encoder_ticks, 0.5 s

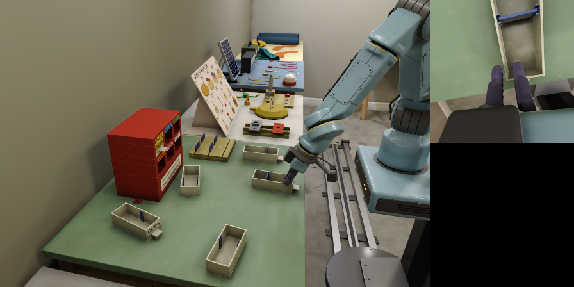R joints -65 34 -28 123 -9 12 50, 433 284 50, 38 -2 -93, -6 -100 0, 14. Torso joints 503. Base. Camera 449 1073 552, 22 -87 -45, -97 -24 -1
1306,2431,1735,3453,1949,2184,2612,14,503,0,0,2048

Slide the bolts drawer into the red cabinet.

1313,2458,1741,3459,1966,2149,2627,0,503,0,0,2048
